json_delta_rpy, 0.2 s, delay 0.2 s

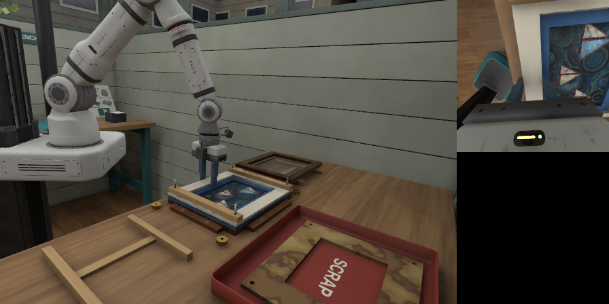R 497 -85 40, 0 0 -100, 71 -70 0, 38. Base. Camera 466 -892 351, 11 96 -26, 99 -10 5

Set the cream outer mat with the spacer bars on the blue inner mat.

{"arm": {"position": {"x": 0.1, "y": 0.3, "z": -0.3}, "rotation": {"roll": -0.1, "pitch": -0.2, "yaw": -0.1}, "grip": 0.48}}
